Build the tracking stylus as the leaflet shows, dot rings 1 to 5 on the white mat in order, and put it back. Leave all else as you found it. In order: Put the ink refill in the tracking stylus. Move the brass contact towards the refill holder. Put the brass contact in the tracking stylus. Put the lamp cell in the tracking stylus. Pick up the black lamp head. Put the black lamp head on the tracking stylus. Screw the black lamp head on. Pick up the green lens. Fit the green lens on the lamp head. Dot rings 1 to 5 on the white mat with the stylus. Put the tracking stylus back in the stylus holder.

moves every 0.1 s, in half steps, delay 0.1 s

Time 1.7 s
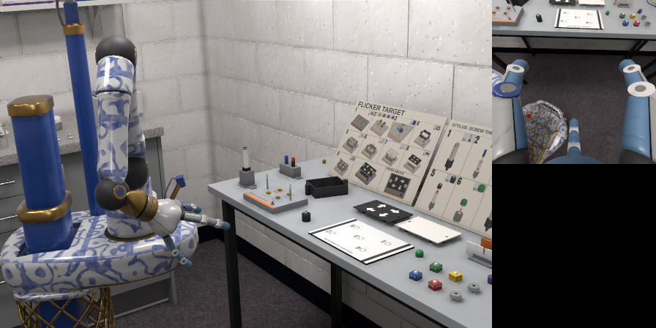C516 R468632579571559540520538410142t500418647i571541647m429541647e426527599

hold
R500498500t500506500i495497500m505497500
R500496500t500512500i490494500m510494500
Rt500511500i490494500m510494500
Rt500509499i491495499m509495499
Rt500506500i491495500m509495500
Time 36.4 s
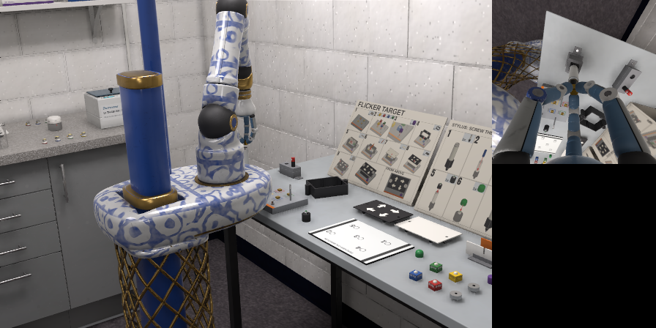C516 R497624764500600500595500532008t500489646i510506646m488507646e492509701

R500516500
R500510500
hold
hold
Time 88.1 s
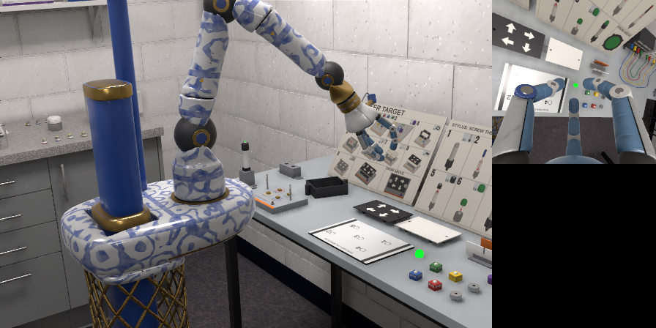C516 R591603630557582499527481406034t500475647i521512647m478512646e488503638

R558570427497510527500
R554576435501510538500
R550582440504510545500
R543588450506508549500
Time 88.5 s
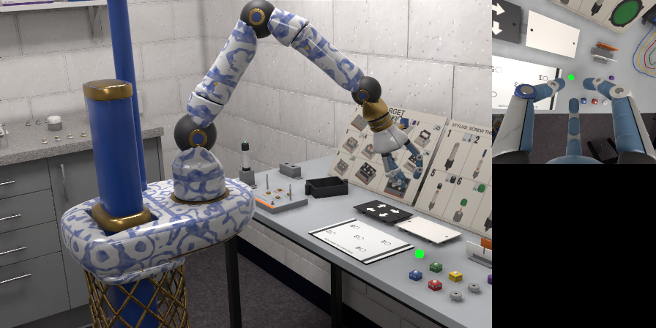C516 R602619615537593495523486404034t500475647i521512647m478512646e510513638

R537594456505506547500
R529598468507506540500
R519598478505506530500
R510580488502504516500
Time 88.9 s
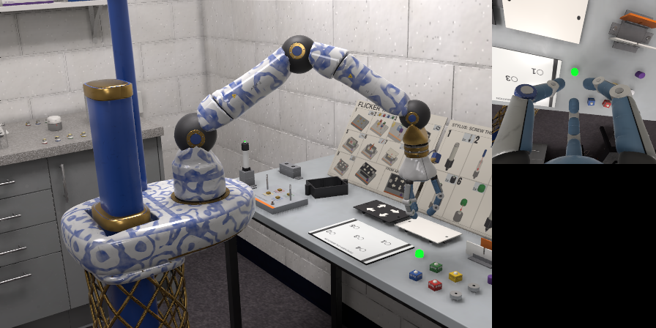C516 R607639606505600499521498402034t500475647i521512647m478512646e534536635

R503558497500504506500
R500530500
hold
hold
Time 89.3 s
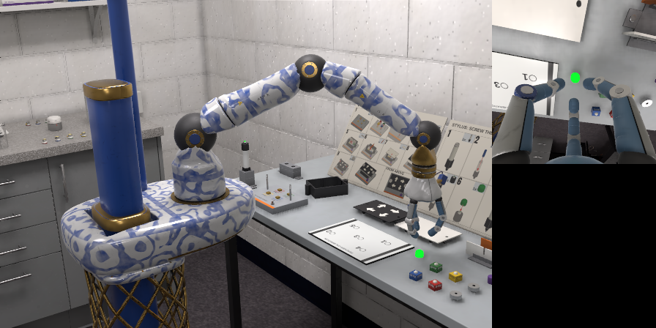C516 R608649605500600500519500402034t500475647i521512647m478512646e541548632

hold
hold
hold
R499514496
R495530493
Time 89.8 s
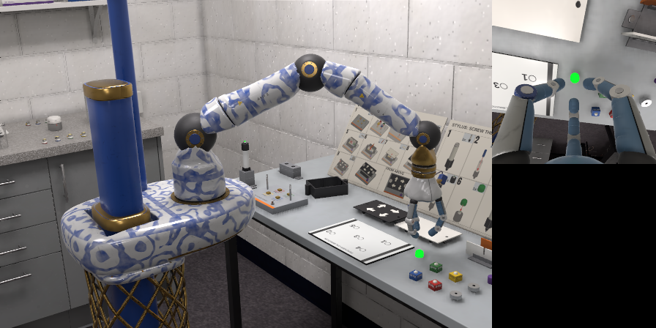C516 R608649605500600499519499402034t500475647i521512647m478512646e541548632

R495540493
R496542495502498499500
R499540496
R499534498500500500500t500503500i498499500m502499500
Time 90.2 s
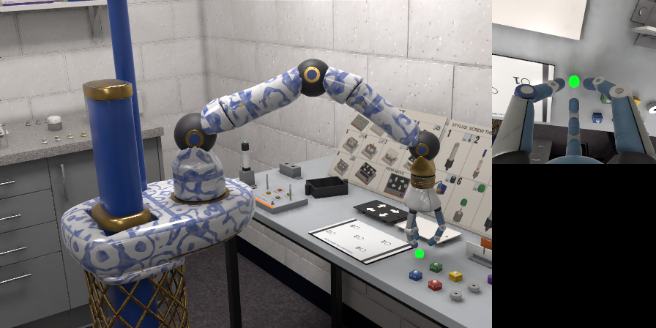C516 R607657604500600500519500402034t500475647i521512647m478512646e543552631

R499524498t500505500i496498500m504498500
R500512500t500506500m504498500
R500506500t500506500i496497500m504498500
R500504500t500505500i496497500m504498500
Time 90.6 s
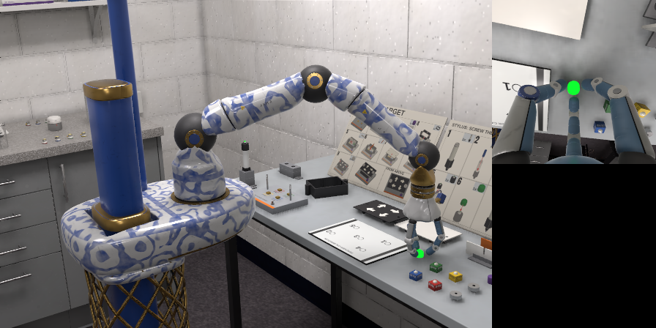C516 R607662604500600500519500402026t500480647i519511647m481511647e544555630

Rt500505500i496497500m504498500
Rt500505500i495498500m504497500
Rt500500499i495498500m500499500
Rt500504498i496498498m504497498
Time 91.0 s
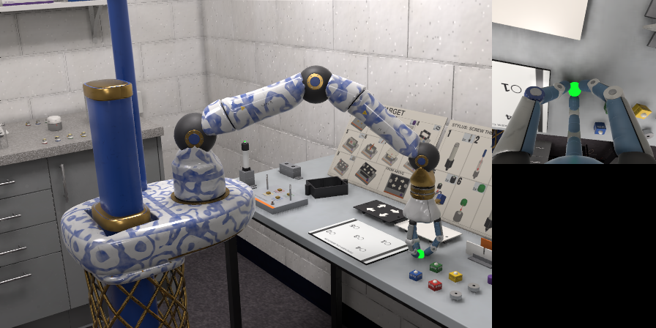C516 R607662604500600500519500402017t500485647i515508647m484509647e544555630

R500496500t500508496i491495495m510494495
R498476501499498498500t500509496i491494494m511494494
R499450503500496496500
R494420507497494486500
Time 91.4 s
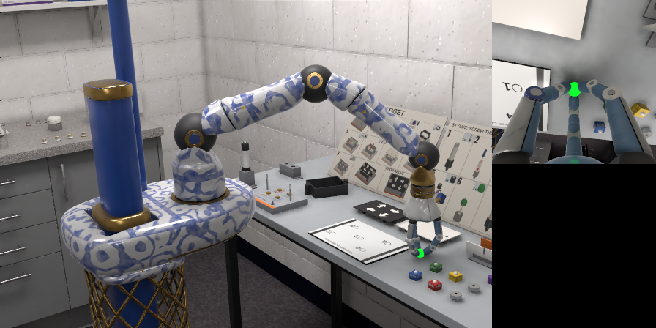C516 R607661604500600500520500402015t500486647i513508647m485509647e544554631

R489402511495490476500
R482394520493488464500i491495495
R476396526492488456500
R469400537491486452500
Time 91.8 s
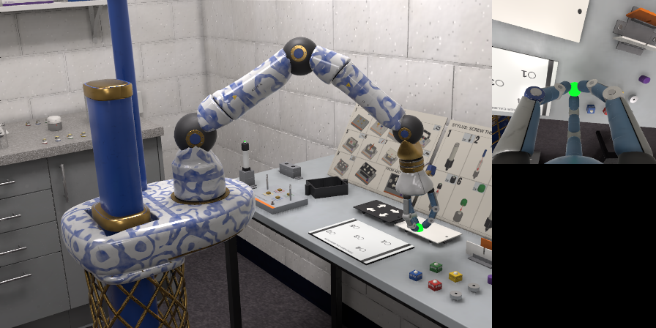C516 R606642606518598497525493403015t500486646i513507646m485509646e533534634

R463404544489486455500
R457410550492484460500
R455416556492482469500
R452420561495482481500t500509496i489494494m512493494
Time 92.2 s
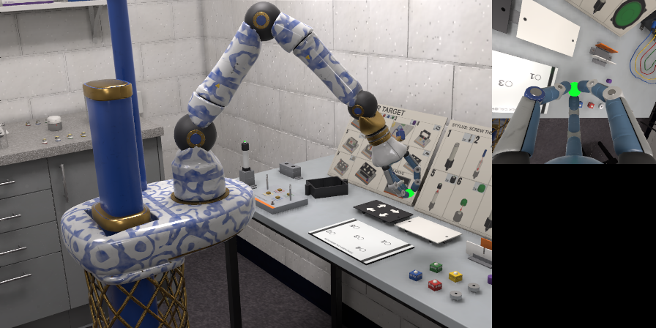C516 R600621615549587494530477407015t500486646i513507646m485509646e510513634

R451426568497482493500t500510495i488493493m513492493
R450432572499480498500t500511495i487493493m514492493
R446436574498480501500
R443442577499480503500
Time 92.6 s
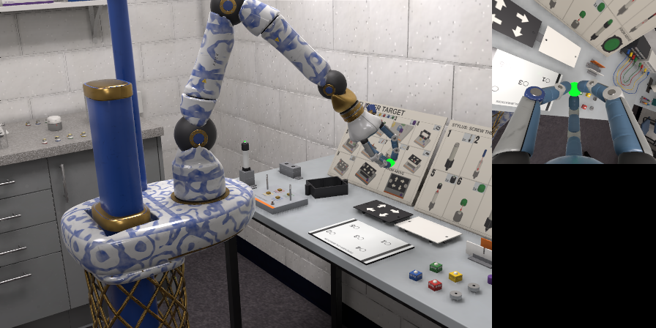C516 R590605629558581499540470413014t500486646i513507646m485509646e490503636

R443448581499478503500m514492492
R441454582501478502500
R439458583501478504500
R438462585501476504500
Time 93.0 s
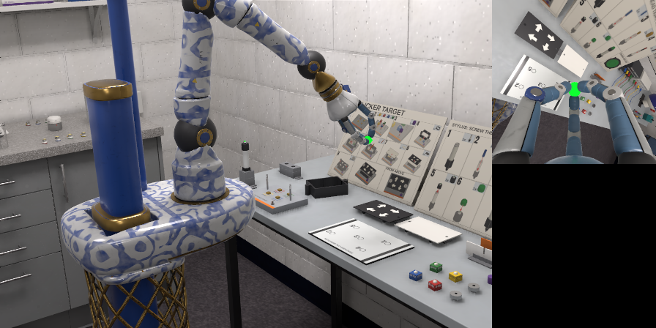C516 R578594646558581507553470421014t500487646i513507646m486509646e473500633

R436466586501476504500
R437470588501476504500
R437474588503476503500
R436478590503474503500
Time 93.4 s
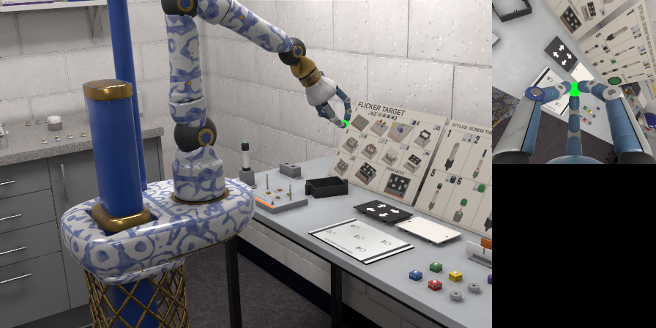C516 R565586665555582518566471430014t500487646i513507646m486509646e462500627

R436482590503474503500
R436486590504474505500
R436490590504474505500
R436494590506474504500
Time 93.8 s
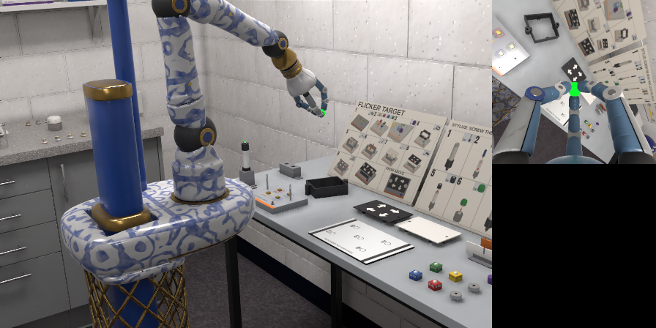C516 R551583684550582529578473443014t500487646i513507646m486509646e457500624

R436496592505476507500
R436500592505476507500
R435506593505476507500
R435510593504476505500
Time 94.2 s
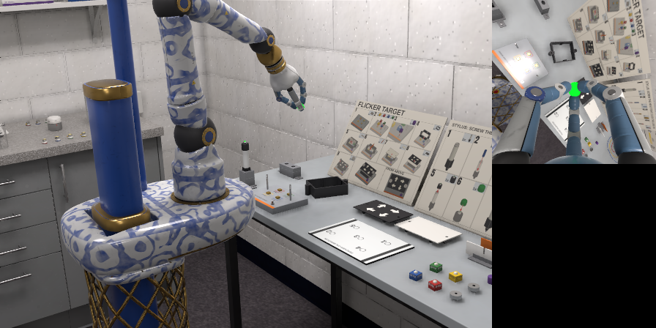C516 R538582703542582540587477457014t500487646i513507646m486509646e458500625

R435512593504476505500
R436516592502476506500
R436522592498478507500
R438528592490480512500
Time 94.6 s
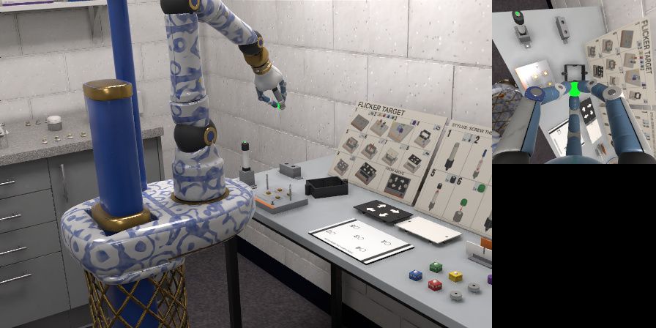C516 R524584723532582548594480472014t500487646i513507646m486509646e463500631

R439534593480480516500
R442540590468480518500
R445546587460482519500
R447556582454484519500
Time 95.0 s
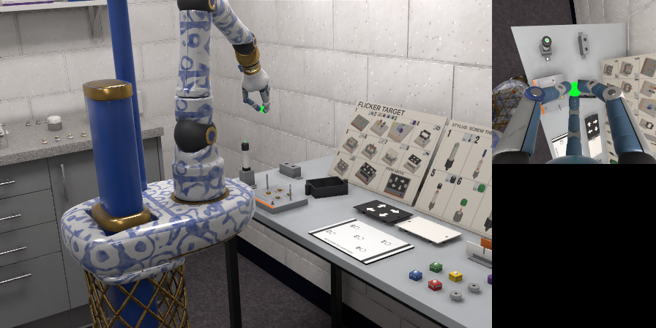C516 R511591741517590539598486488014t500487646i513507646m486509646e472501648

R453566573455486517500
R461578562460488513500
R469584548469490509500
R481574529481492505500
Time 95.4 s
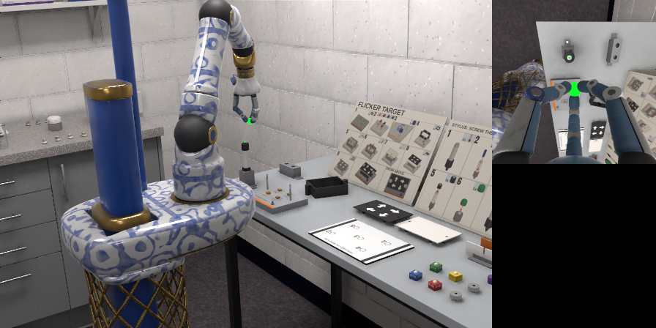C516 R501605756503600509600497500014t500487646i513507646m486509646e483514676

R492554512493494503500
R498528501m514491492
R500510500
hold
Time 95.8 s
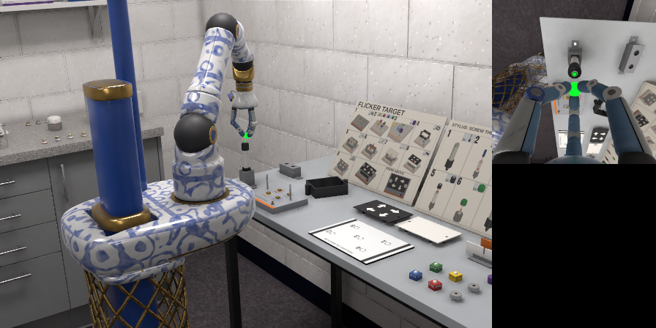C516 R499617760500600500600500505014t500487646i513507646m486509646e485522686

hold
hold
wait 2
R496506506
R490510514
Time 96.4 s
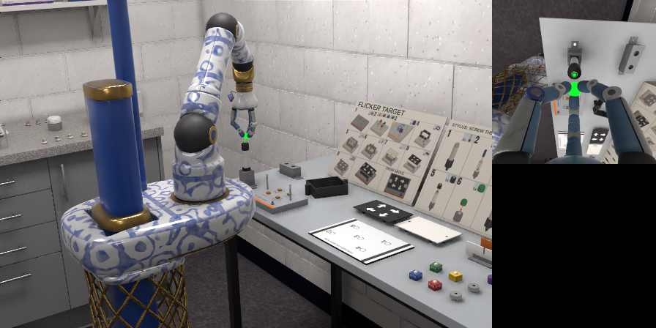C516 R499617760500600500600500505014t500487646i513507646m486509646e485522686

R486514520
R487512518
R493510509
R500508500
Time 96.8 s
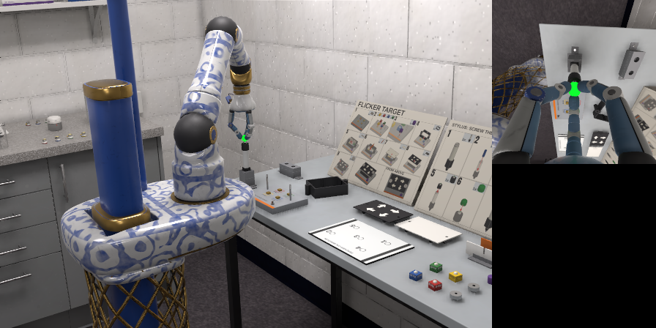C516 R496620764500600500600500505014t500487646i513507646m486509646e484525689

R503506497
R503506497
R503506497
R503506497
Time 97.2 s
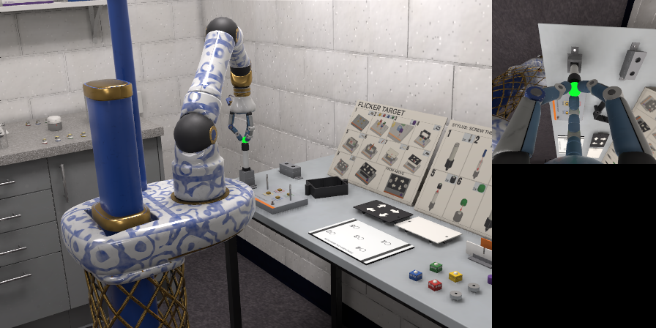C516 R497621763500600500600500505014t500487646i513507646m486509646e484525690

R501504497
R499504498
R500504500
hold
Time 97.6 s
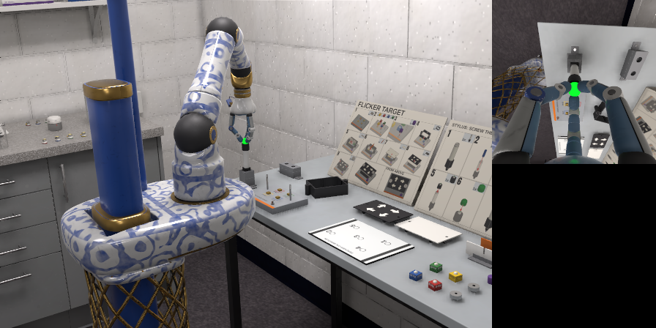C516 R497622763500600501600500505014t500487646i513507646m485509646e485525690

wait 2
R500502500t499515492i482490489m519487487
R499502503t499516491i481490488m521487486
R499506503t499516491i480490488m521487486
R498508501t499516491
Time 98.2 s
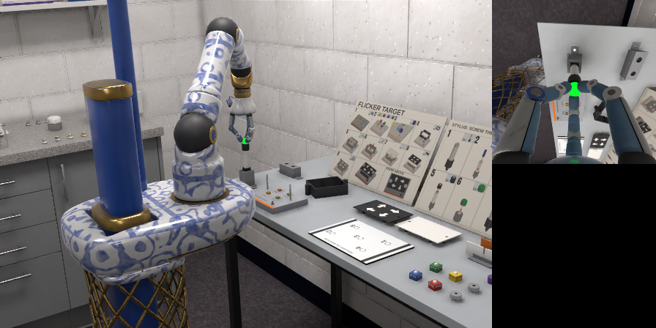C516 R497622763500600501600500505014t500487646i513507646m486508646e485525690

R500512500t499516492i480489488
R502514499t499516492
R502516499t499516492
R502518499
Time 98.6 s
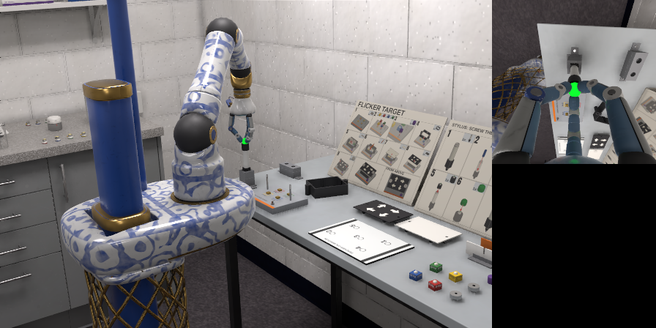C516 R496623763500600501600500505014t500487646i513507646m486508646e485526690

R500518500
Rt500516491i480489487m520488487
R502512499
R502506499
R502502499
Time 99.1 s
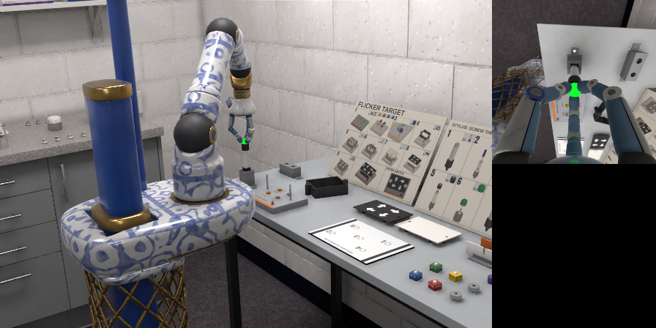C516 R496623763500600501600500505014t500487646i513507646m486509645e485526690

R501498497
R500494500
R500490500t500514493i483491490m517490490
R500488500t500511494i486492492m514491492
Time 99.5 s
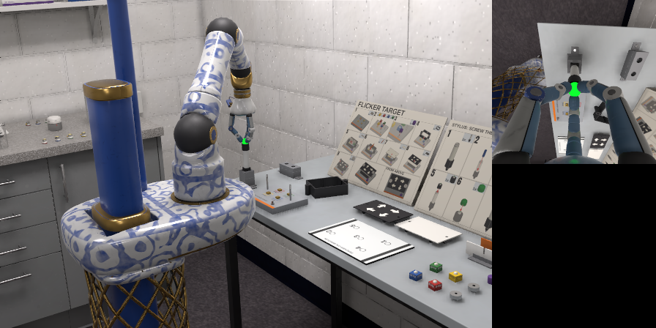C516 R497623763500600500600500505013t500487646i513507646m486508646e485526690

hold
R500494500m515491492
hold
hold
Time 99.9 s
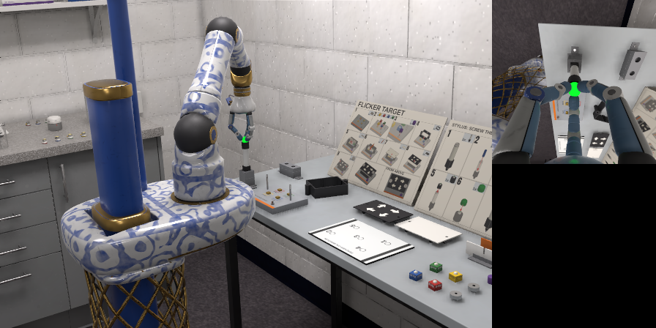C516 R497621763500600500600500505014t500487646i513507646m486508646e484525690

hold
hold
R500506500t500513494i485492491m517490491
R500512500t500510495i488493493m513493493
Rt500503499i496498498m504497498
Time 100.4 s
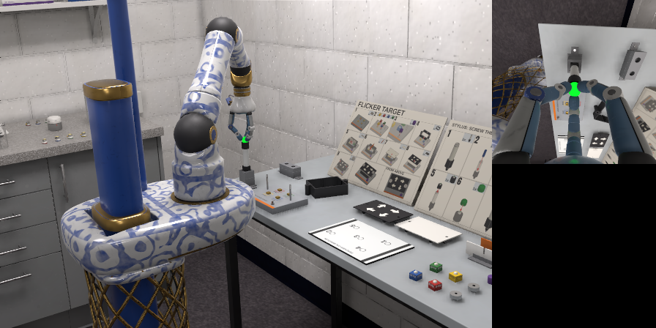C516 R496622763500600500600500505014t500487646i513507646m486509646e484525690

R499504498t500499500i501500500m499500500
Rt500499500i501501500m499500500
R502502499t500498500i501501500m499501500
R502504499i502501500m498501500
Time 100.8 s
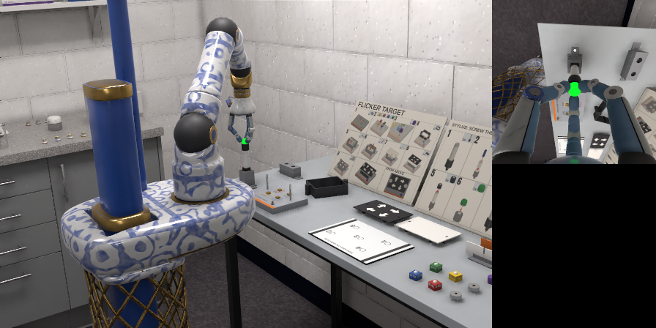C516 R496623763500600500600500505018t500485647i515508646m484509647e484525690

R502508499t500493500i505503500m495503500
R500516500t500489500i507504500m492504500
R502522499t500503500i498499500m503498500
R502522499t500505500i496498500m504498500
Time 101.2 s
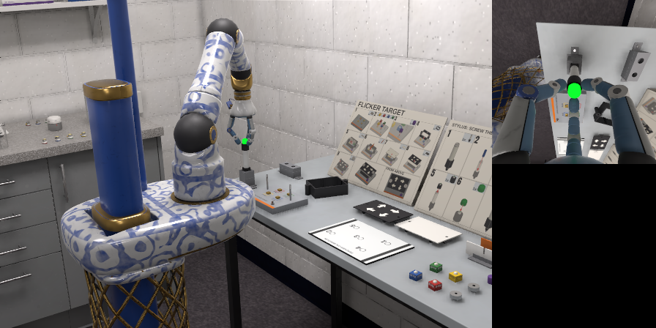C516 R497625763500600500600500505032t500476647i520511646m478512647e485526691

R502514499i496498500
R500508500i499500500
R500508500t500508496i491495495m510494495
Rt500515493i482490490m519489490
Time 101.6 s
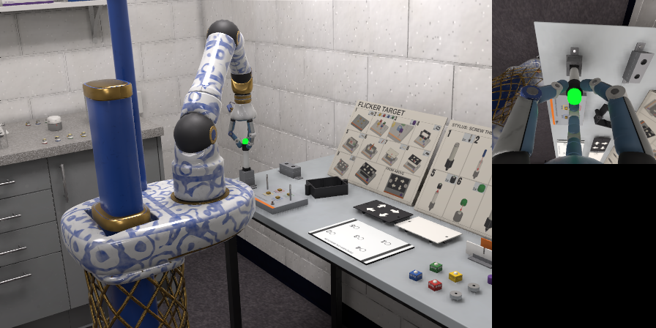C516 R497628763500600501600500505023t500482647i517510647m482511647e485527692

Rt500520490i477487485m524486485
Rt500519490
hold
Ri478487486
hold
R502498499
R502480499
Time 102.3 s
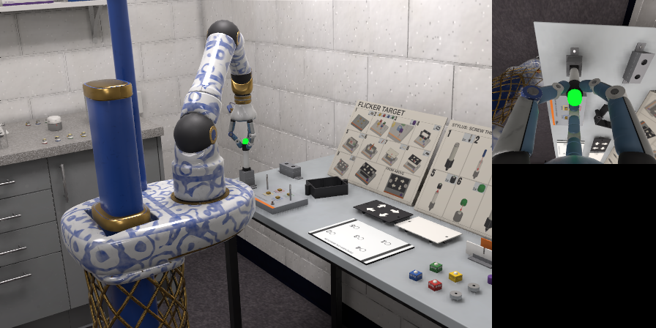C516 R497628763500600500600500505020t500484646i516509645m483510646e485527692

R500456500
R499436498
R501426497
R504420494502502499500
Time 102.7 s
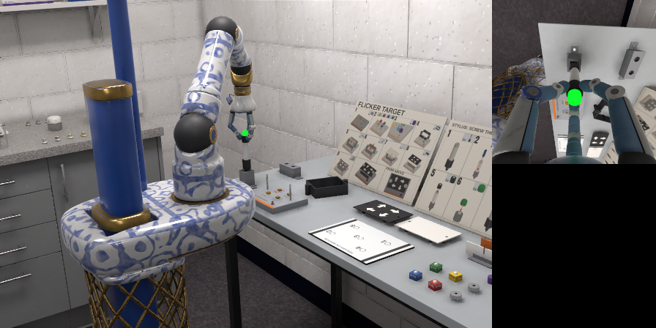C516 R497618763500600501600500505020t500484646i516509645m483510646e484525689

R508418482506506498500
R522420457517510494500
R536428431528514489500
R544442413536518488500
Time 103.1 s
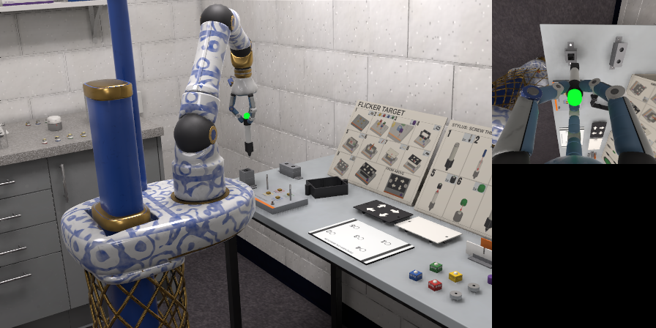C516 R500602758504599509600496500020t500484646i516509645m483510646e482516679

R548456405542520486500
R551466404541520484500
R551472402537522486500
R553478401528524489500
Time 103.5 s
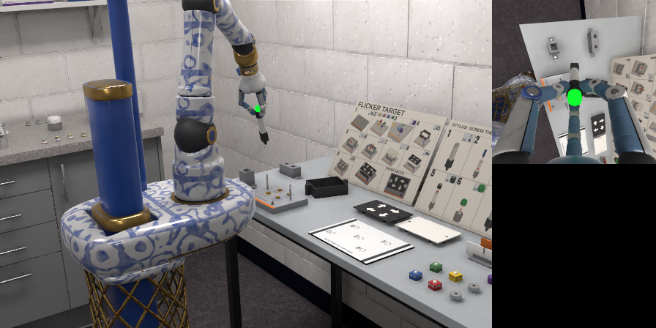C516 R511593739517591537598488483020t500484646i516509645m483510646e473502650

R553484403516524492500
R553486403505524496500
R554488405497526499500i477488486m523485485
R554492405494528500500
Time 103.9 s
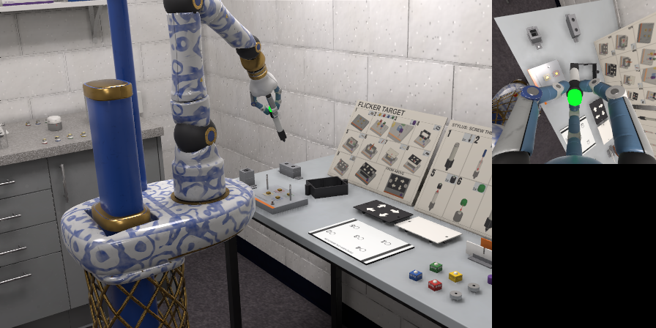C516 R522589718528586543593487465020t500484646i516509645m483510646e464500632

R556496404492530501500
R556498404492530501500
R556498404492532501500
R556502404492532501500
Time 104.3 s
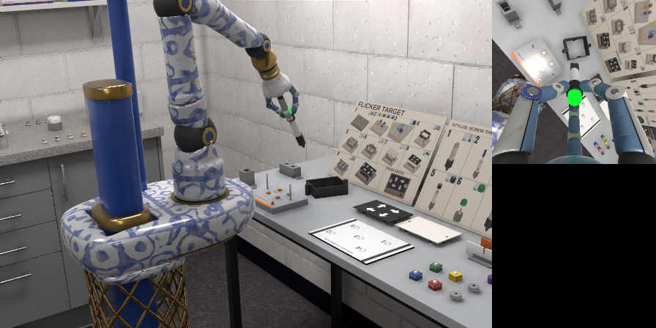C516 R533588698536587533584486447020t500484646i516509645m483510646e458500625

R556504404492530501500
R556506404494530500500
R556508404494532500500
R556512404494532500500
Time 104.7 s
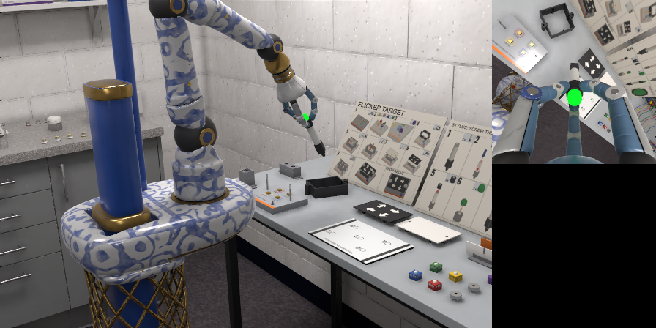C516 R544589677541589522570485431020t500484646i516509645m483510646e456500624

R558516405494530500500
R557520406494528500500
R557522406494528502500
R557526406493528505500
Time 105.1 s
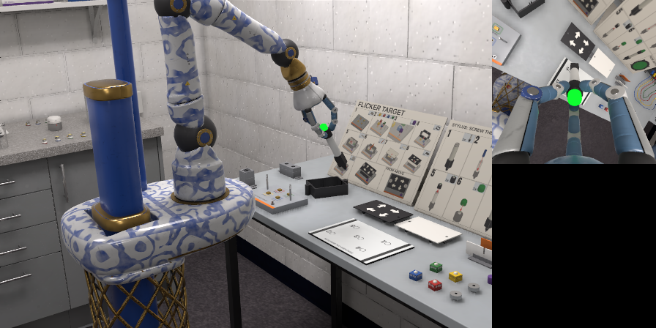C516 R555593657544589511555483418020t500484646i516509645m483510646e459500626

R557530406495526508500
R557536408496524512500
R556542411497524514500
R553552414497522514500
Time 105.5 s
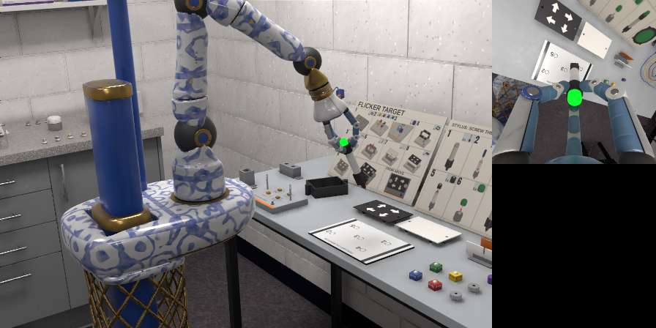C516 R566600637538592502540485410020t500484646i516509645m483510646e470500632

R549562420500520513500
R543572433502516510500
R533580447502514506500
R520572469501510504500
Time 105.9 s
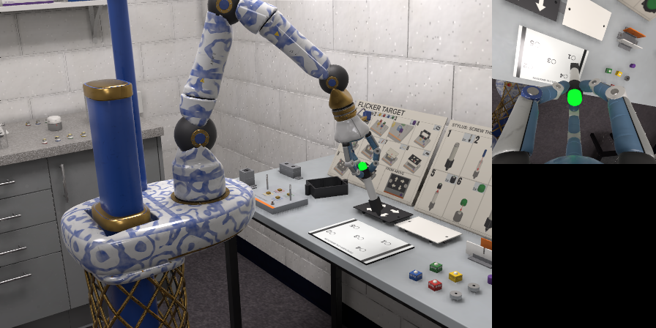C516 R575613621530595498529489405020t500484646i516509645m483510646e490504636

R510554486503506501500
R503530497
hold
hold
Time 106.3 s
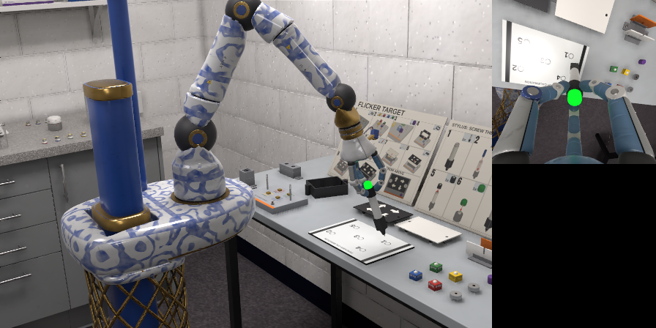C516 R577623618529596498525490404020t500484646i516509645m483510646e501508636

hold
R501500502
hold
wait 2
R509512512
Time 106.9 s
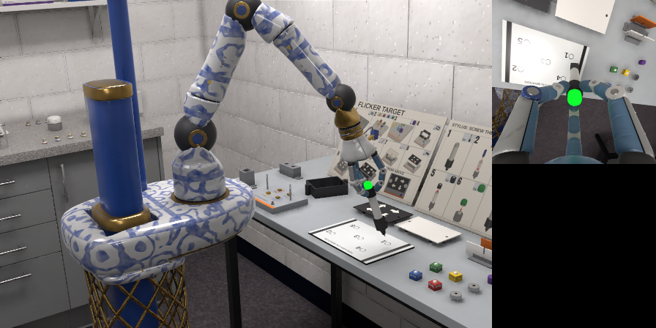C516 R577623618529596498525490404020t500484646i516509645m483510646e501508636

R515526522
R515534524
R512534515499502498500
R505524507
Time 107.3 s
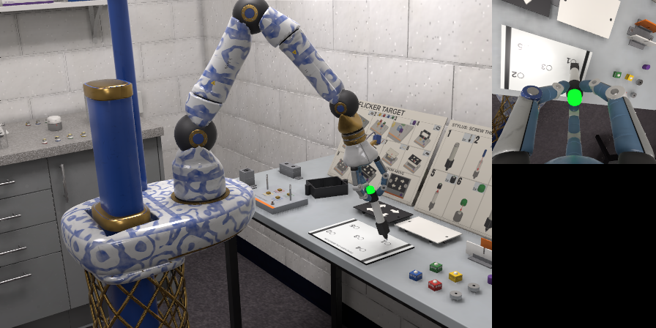C516 R580629622529596498525490404020t500484646i516509645m483510646e505510638

R501514502
R500506500
hold
hold
